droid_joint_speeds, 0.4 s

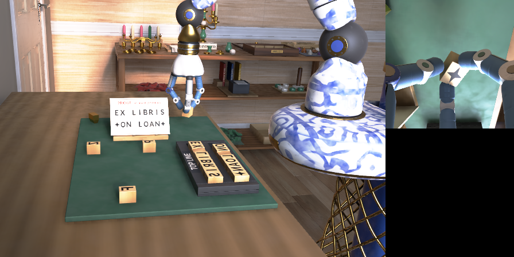R joints 45 26 21 120 -16 36 -162, 407 -180 66, 0 -1 -100, -85 53 0, 24, tips 0 -16 143, 20 8 145, -21 8 145. Torso joints 470. Base. Camera 624 927 377, -20 -93 -32, -98 20 5

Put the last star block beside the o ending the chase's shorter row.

[0.01, -0.02, 0.01, 0.00, 0.01, 0.01, -0.01, 0.93, 0.000, 0.000, 0.000, 0.000, 0.000, 0.000, 0.000, 0.000, 0.000, 0.000, 0.000, 0.000, 0.000]
